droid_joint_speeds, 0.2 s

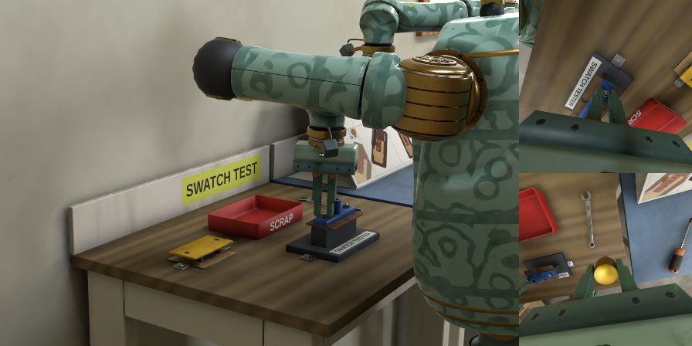R joints 121 64 -105 121 -113 110 -160, 406 -288 1061, 1 1 -100, 0 -100 -1, 37. L joints 103 15 -105 117 114 -90 58, 352 15 942, 1 0 -100, 94 35 0, 12. Torso joints 323. Base. Camera -387 1345 1387, 54 -81 -24, -83 -56 1

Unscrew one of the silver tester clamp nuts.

[0.00, 0.00, 0.00, -0.01, 0.00, 0.00, 0.00, 0.71, 0.27, -0.07, -0.26, 0.00, 0.01, 0.40, 1.88, 1.00, -0.001, 0.000, 0.000, 0.00]
